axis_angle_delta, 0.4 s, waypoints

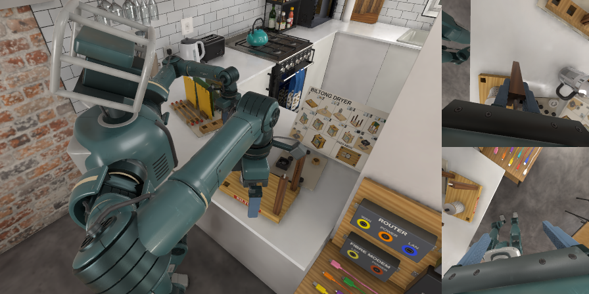R 357 -207 439, 0 0 -100, 0 -100 0, 110. L 344 353 241, -1 0 -100, 71 70 0, 24. Base. Camera 280 -595 899, 3 76 -65, 100 -4 0

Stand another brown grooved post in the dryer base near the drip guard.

right position: 0.0 0.0 0.0
left position: -0.7 -14.3 -0.2; rotation: -0.07 -0.10 0.99 6.0; gripper: 0.0
base: 0.0 0.0 0.0
